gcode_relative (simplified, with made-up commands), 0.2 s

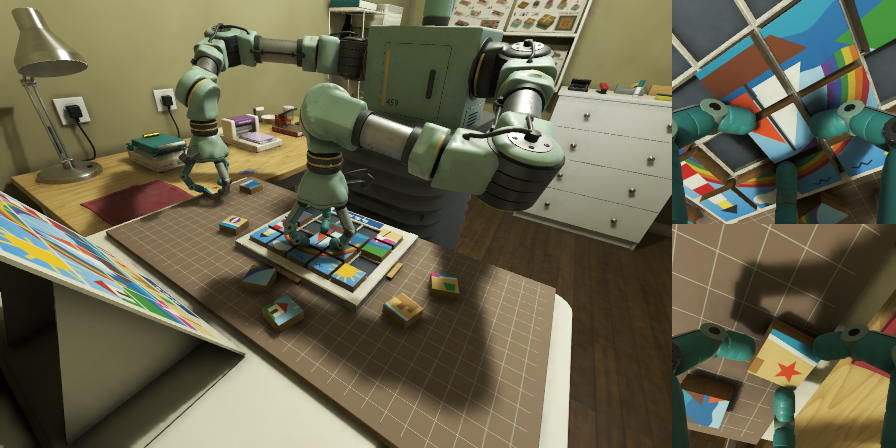R 468 -336 26, 0 -1 -100, -3 -100 1, 48, tips 0 -32 133, 28 16 133, -28 17 133. L 468 36 39, 1 -1 -100, -4 100 -1, 47, tips 0 29 132, 28 -15 133, -30 -15 134. Base. Camera 845 359 377, -68 -52 -52, -63 78 4

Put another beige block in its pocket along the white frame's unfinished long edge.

T1 G91 G1 X0.0 Y0.0 Z0.0 A0.0 B0.0 C0.0 S46.9
T1 M100 (middle) 1.2 0.5 0.4
T2 G91 G1 X0.4 Y0.2 Z13.1 A0.0 B0.0 C0.0 S60.1
T2 M100 (thumb) 0.0 4.9 5.2
T2 M100 (index) 2.9 -2.4 4.9
T2 M100 (middle) -4.5 -4.2 6.3
